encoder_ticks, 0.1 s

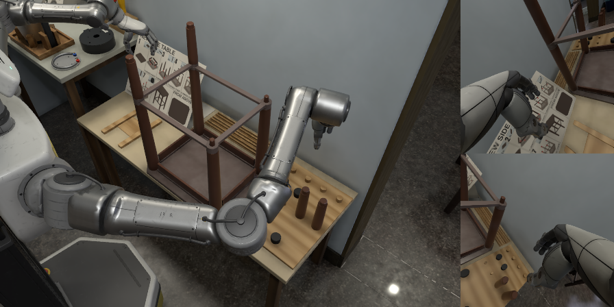R joints 66 70 -43 84 90 -71 -4, 741 -404 415, 0 0 -100, 85 52 1, 52, tips 13 17 134, 25 85 135, 7 85 136, -11 85 132. L joints 58 89 -54 116 87 -52 16, 625 379 353, 0 0 -100, -88 48 0, 65, tips 12 -10 134, 25 -91 135, 7 -91 135, -12 -92 131. Torso joints 569. Base. Camera 37 -851 1218, 43 52 -74, 76 -65 0
2805,2841,1563,3006,3078,1240,2006,52,13,17,134,25,85,135,7,85,136,-11,85,132,2713,3058,1437,3363,3042,1457,2230,65,12,-10,134,25,-91,135,7,-91,135,-12,-92,131,569,0,0,2048

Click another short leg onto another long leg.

2724,2833,1553,3044,3024,1317,2041,52,13,17,134,25,85,135,7,85,136,-11,85,132,2714,3057,1437,3363,3041,1456,2231,65,12,-10,134,25,-91,135,7,-91,135,-12,-92,131,569,0,0,2048
